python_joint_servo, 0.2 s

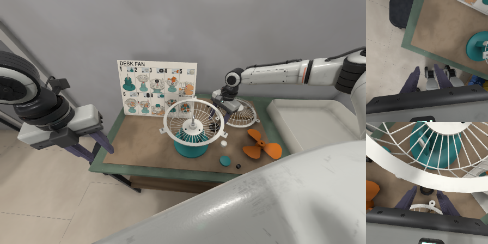R joints 93 58 -118 90 99 -64 -78, 464 -344 59, -3 12 -99, 96 27 0, 67. L joints 111 42 -106 118 103 -81 -103, 387 156 221, 0 0 -100, 7 -100 0, 49. Torso joints 377. Base. Head -21 51. Camera 141 -27 579, 58 -22 -78, -36 -93 0
right.servo_j([1.626, 1.018, -2.054, 1.566, 1.736, -1.109, -1.367])
right.gripper.move(0.067)
left.servo_j([1.934, 0.731, -1.858, 2.057, 1.789, -1.413, -1.800])
left.gripper.move(0.049)
torso.move(0.377)
base.move(0.000, 0.000, 0.000)
head.move(-0.367, 0.895)

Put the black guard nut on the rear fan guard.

right.servo_j([1.619, 1.016, -2.054, 1.563, 1.734, -1.102, -1.368])
